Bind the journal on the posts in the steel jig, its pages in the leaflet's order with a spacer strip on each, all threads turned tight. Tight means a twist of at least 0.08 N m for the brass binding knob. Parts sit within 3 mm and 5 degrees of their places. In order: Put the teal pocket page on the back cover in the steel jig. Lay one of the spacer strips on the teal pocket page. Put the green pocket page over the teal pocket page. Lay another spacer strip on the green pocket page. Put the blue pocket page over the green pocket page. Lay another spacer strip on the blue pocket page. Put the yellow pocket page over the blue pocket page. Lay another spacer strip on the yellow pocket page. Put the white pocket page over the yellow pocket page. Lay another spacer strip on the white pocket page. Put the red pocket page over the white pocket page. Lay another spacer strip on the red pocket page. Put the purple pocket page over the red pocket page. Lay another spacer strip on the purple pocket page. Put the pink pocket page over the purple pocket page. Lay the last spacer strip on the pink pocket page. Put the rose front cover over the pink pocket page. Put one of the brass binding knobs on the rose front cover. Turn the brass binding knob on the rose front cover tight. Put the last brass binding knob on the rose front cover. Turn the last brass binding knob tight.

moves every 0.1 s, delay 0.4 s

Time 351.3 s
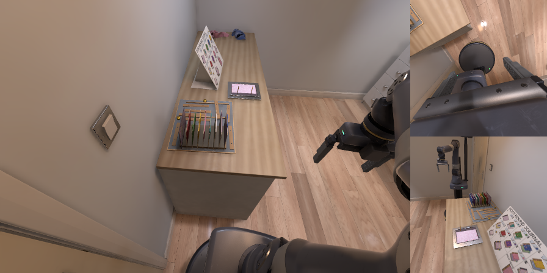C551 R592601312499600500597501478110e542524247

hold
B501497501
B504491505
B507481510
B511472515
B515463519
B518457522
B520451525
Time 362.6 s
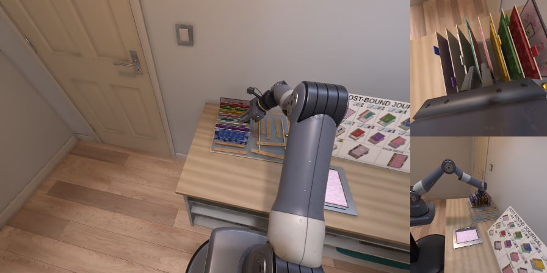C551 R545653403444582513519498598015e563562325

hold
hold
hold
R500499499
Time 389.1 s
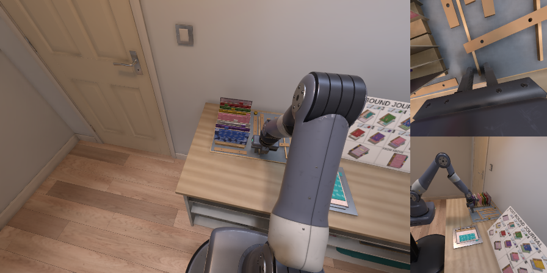C551 R570679375504597522598500481027e559551316

hold
hold
hold
hold
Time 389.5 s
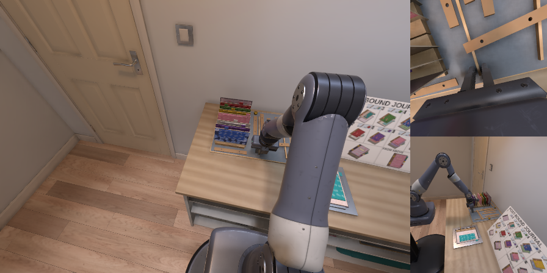C551 R570679375505597522598500480008e559551316

hold
R500499496500499500500
R499499493
R497499486500498500500
R495499479500497500500
R493500473499496500500
R492500469499496500500
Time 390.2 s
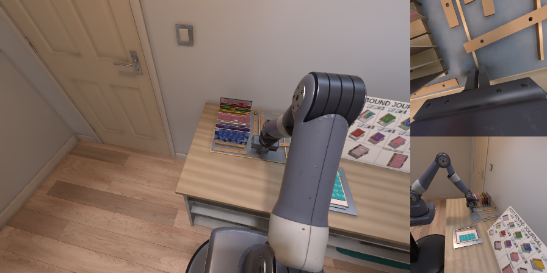C551 R570679375504597523598500480006e559551316

R491500465499496500500
R490500464
R490500465
R492500470
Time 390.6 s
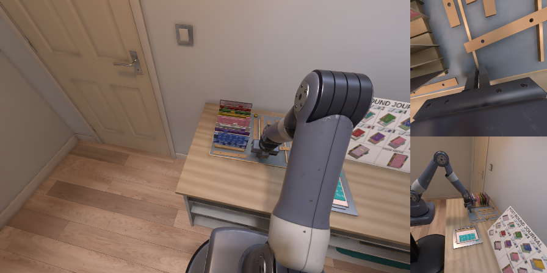C551 R568679366504597523598500482006e558547312

R494500475
R495500482
R497500488
R498500492
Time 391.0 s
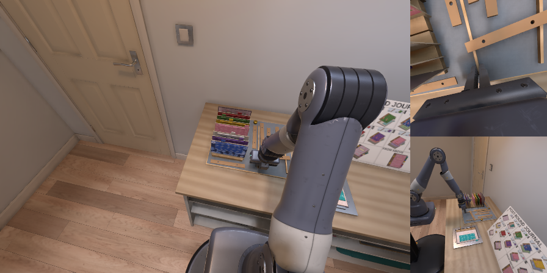C551 R565679354504597524599500484007e557544309

hold
R499500495
hold
hold
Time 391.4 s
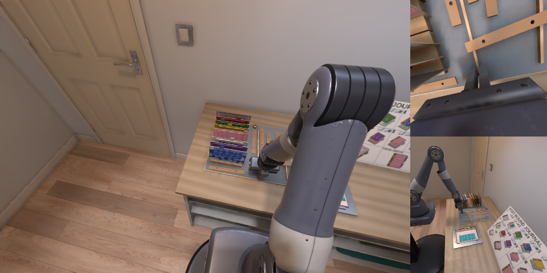C551 R563679347504597524599500484007e556542306

hold
hold
hold
R499500497499498500510
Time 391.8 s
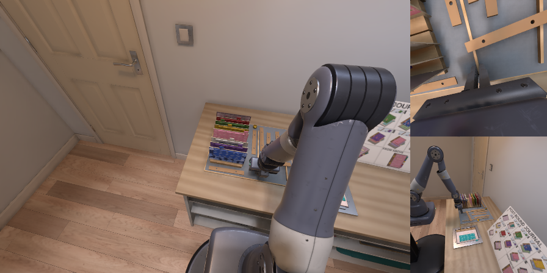C551 R563679347504597524599500484007e556542306

R499500497499498500509
hold
hold
hold
hold
